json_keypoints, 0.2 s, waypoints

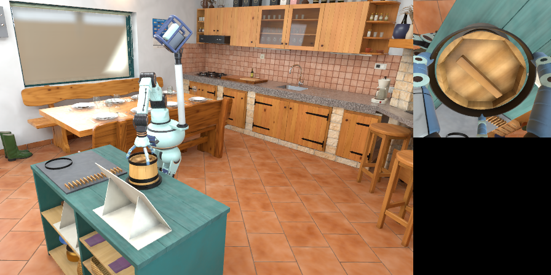R 427 416 158, 0 1 -100, 97 25 1, 142, tips 0 -94 139, 82 47 138, -82 47 138. Base. Camera 1343 1824 897, -68 -65 -34, -70 72 3
{"arm": {"points": [426.3, 414.9, 278.2, 348.4, 396.0, 157.6, 505.4, 436.3, 158.8], "thumb": [0.0, -94.4, 138.6], "index": [81.8, 47.3, 138.3], "middle": [-82.3, 47.2, 138.0]}, "base": [0.0, 0.0, 0.000]}

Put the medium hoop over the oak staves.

{"arm": {"points": [427.7, 415.0, 266.2, 349.0, 395.2, 146.2, 506.0, 435.5, 146.1], "thumb": [0.0, -79.1, 145.4], "index": [65.8, 36.2, 146.3], "middle": [-64.1, 35.6, 147.0]}}
